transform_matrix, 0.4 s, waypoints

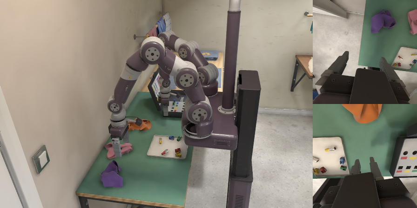R 328 -343 128, 0 0 -100, 18 -98 0, 30. L 391 267 291, 0 0 -100, 0 -100 0, 94. Base. Camera -45 1204 1040, 24 -85 -47, -97 -24 -6
right matrix: 0.983 0.183 0.000 0.328 0.183 -0.983 -0.002 -0.343 0.000 0.002 -1.000 0.128; gripper: 0.030
left matrix: 1.000 0.000 -0.001 0.391 0.000 -1.000 0.000 0.267 -0.001 0.000 -1.000 0.291; gripper: 0.094
base: 0.000 0.000 0.000

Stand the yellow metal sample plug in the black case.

right matrix: 0.786 0.588 -0.191 0.325 0.573 -0.809 -0.133 -0.294 -0.232 -0.005 -0.973 0.125
left matrix: 1.000 0.000 -0.001 0.391 0.000 -1.000 -0.001 0.268 -0.001 0.001 -1.000 0.291
